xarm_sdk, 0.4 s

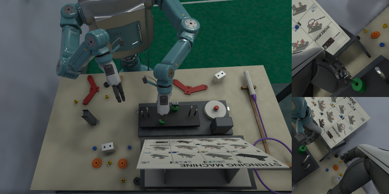R 556 -110 318, 0 0 -100, 100 0 0, 96, tips 15 -12 123, 21 106 124, 4 106 125. L 680 45 180, 0 0 -100, -96 28 0, 11, tips 15 -33 124, 24 -58 125, 7 -59 125. Base. Camera 990 -58 972, -47 6 -88, 29 95 -9
right.set_servo_cartesian([556.3, -110.1, 318.1, -180.0, 0.0, 90.0])
right.set_gripper_position(850)
right.move_thumb(15.0, -12.0, 123.1)
right.move_index(21.2, 105.6, 124.3)
right.move_middle(4.0, 106.3, 125.3)
left.set_servo_cartesian([680.2, 45.3, 180.3, -179.9, 0.1, -106.0])
left.set_gripper_position(95)
left.move_thumb(14.9, -33.1, 124.0)
left.move_index(23.6, -58.5, 125.2)
left.move_middle(7.1, -59.2, 125.1)
base.move(0.0, 0.0, 0.0)

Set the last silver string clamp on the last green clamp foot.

right.set_servo_cartesian([556.3, -110.2, 318.0, -180.0, 0.0, 90.0])
left.set_servo_cartesian([680.3, 45.3, 164.1, -180.1, 0.7, -105.6])
left.set_gripper_position(0)
left.move_thumb(17.0, -51.0, 117.9)
left.move_index(21.8, -48.0, 121.5)
left.move_middle(6.2, -50.4, 121.1)
base.move(0.0, 0.3, 0.0)
